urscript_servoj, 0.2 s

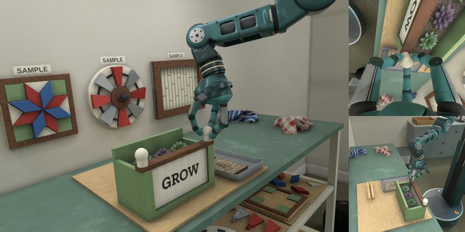R joints -22 51 30 13 -102 34, 577 203 171, 26 -6 -96, 94 -19 27, 23, tips 0 -20 153, 16 9 152, -17 10 152. Torso joints 841. Base. Camera 165 751 361, 68 -70 -21, -72 -69 -7
servoj([-0.3841, 0.8950, 0.5184, 0.2250, -1.7730, 0.5893])
rq_move(216)
set_thumb([0.000, -0.020, 0.153])
set_index([0.016, 0.009, 0.152])
set_middle([-0.017, 0.010, 0.152])
set_torso([0.841])
set_base([0.000, 0.000, 0.0000])

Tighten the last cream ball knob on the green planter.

servoj([-0.3737, 0.8717, 0.5684, 0.3728, -1.6527, 1.0512])
rq_move(242)
set_thumb([0.000, -0.005, 0.146])
set_index([0.000, 0.000, 0.143])
set_middle([-0.001, -0.001, 0.143])
set_base([0.000, 0.000, -0.0005])
